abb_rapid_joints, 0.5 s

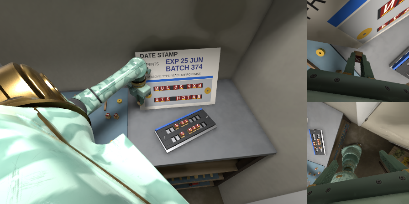R joints 145 40 -123 95 -90 112 -172, 428 -241 533, 2 0 -100, 0 -100 0, 110. L joints 8 38 1 92 79 -121 45, 375 452 82, -1 1 -100, 6 -100 -1, 15. Torso joints 457. Base. Head 46 51. Camera 85 55 669, 44 45 -77, 72 -70 0
T_ROB_R: MoveAbsJ [145.4,40.4,-122.9,95.4,-89.6,112.3,-172.4], vmax, fine, tool0;
T_ROB_R: g_MoveTo 110.0;
T_ROB_L: MoveAbsJ [8.0,38.2,0.9,91.8,79.5,-121.2,45.1], vmax, fine, tool0;
T_ROB_L: g_MoveTo 15.0;
Set_torso [456.6];
Set_base [0.0,0.0,0.0];
Set_head [46.0,50.7];

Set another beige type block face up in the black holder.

T_ROB_R: MoveAbsJ [145.4,40.5,-122.9,95.4,-89.6,112.3,-172.5], vmax, fine, tool0;
T_ROB_L: MoveAbsJ [25.6,24.8,-16.2,84.0,73.2,-125.4,48.6], vmax, fine, tool0;
T_ROB_L: g_MoveTo 0.0;
Set_base [-0.1,0.0,0.0];
